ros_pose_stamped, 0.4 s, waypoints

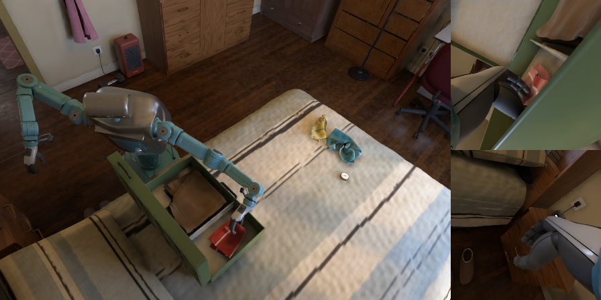R 471 -372 93, -6 0 -100, 100 0 -6, 36, tips 15 21 124, 21 72 125, 4 72 125. L 565 709 49, 40 7 -91, -77 57 -29, 34, tips 15 -22 124, 21 -71 125, 4 -71 125. Base. Camera 1145 657 1409, -61 -5 -79, -18 98 7
right_pose: {position: {x: 0.4705, y: -0.3718, z: 0.0929}, orientation: {x: -0.706, y: -0.708, z: 0.023, w: 0.022}}
right_gripper: {position: 0.0361}
right_thumb: {thumb_x: 0.0151, thumb_y: 0.0211, thumb_z: 0.1242}
right_index: {index_x: 0.0212, index_y: 0.0721, index_z: 0.1251}
right_middle: {middle_x: 0.0041, middle_y: 0.0723, middle_z: 0.1254}
left_pose: {position: {x: 0.5647, y: 0.7088, z: 0.0490}, orientation: {x: -0.459, y: 0.864, z: -0.064, w: 0.197}}
left_gripper: {position: 0.0339}
left_thumb: {thumb_x: 0.0151, thumb_y: -0.0223, thumb_z: 0.1243}
left_index: {index_x: 0.0208, index_y: -0.0711, index_z: 0.1252}
left_middle: {middle_x: 0.0040, middle_y: -0.0712, middle_z: 0.1250}
base: {forward: 0.0000, left: 0.0000, turn_left: 0.000}

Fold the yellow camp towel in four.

right_thumb: {thumb_x: 0.0150, thumb_y: 0.0212, thumb_z: 0.1242}
right_index: {index_x: 0.0212, index_y: 0.0729, index_z: 0.1253}
right_middle: {middle_x: 0.0040, middle_y: 0.0725, middle_z: 0.1254}
left_pose: {position: {x: 0.5561, y: 0.7155, z: 0.0604}, orientation: {x: -0.459, y: 0.867, z: -0.052, w: 0.188}}
left_gripper: {position: 0.0335}
left_index: {index_x: 0.0209, index_y: -0.0708, index_z: 0.1251}
left_middle: {middle_x: 0.0040, middle_y: -0.0711, middle_z: 0.1250}
base: {forward: -0.0001, left: 0.0001, turn_left: 0.000}
